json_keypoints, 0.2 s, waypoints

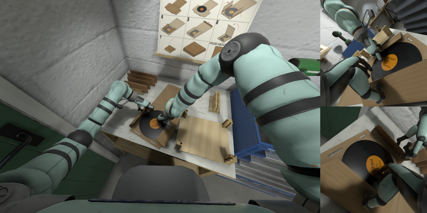R 402 -21 12, -18 -25 -95, 55 77 -31, 26, tips 13 12 90, 13 66 91, 5 37 63. L 477 91 54, -2 -15 -99, 12 98 -15, 27, tips 14 -12 90, 13 -67 92, 5 -37 62. Base. Head 1 49. Camera 110 3 593, 60 1 -80, 2 -100 0
{"right": {"points": [424.0, 9.4, 125.5, 389.5, -39.0, 18.8, 415.2, -3.1, 4.3], "thumb": [13.3, 12.4, 90.1], "index": [13.1, 66.4, 91.3], "middle": [5.3, 36.6, 62.9]}, "left": {"points": [479.3, 109.2, 172.4, 480.3, 114.2, 50.2, 474.4, 67.8, 57.4], "thumb": [14.1, -11.7, 90.3], "index": [13.1, -66.5, 91.8], "middle": [5.2, -36.7, 62.4]}, "base": [0.0, 0.0, 0.000], "head": [0.018, 0.849]}

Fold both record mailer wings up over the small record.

{"right": {"points": [423.9, 9.1, 122.6, 388.6, -40.2, 16.3, 415.1, -3.3, 1.2], "thumb": [13.7, 12.5, 90.0], "index": [12.3, 69.6, 92.4], "middle": [5.3, 36.5, 62.1]}, "left": {"points": [477.2, 103.8, 156.9, 479.1, 113.5, 35.0, 472.9, 67.5, 40.2], "thumb": [15.3, -12.2, 90.2], "index": [13.1, -66.7, 91.8], "middle": [5.2, -36.7, 62.5]}, "base": [-0.1, -0.1, 0.000]}
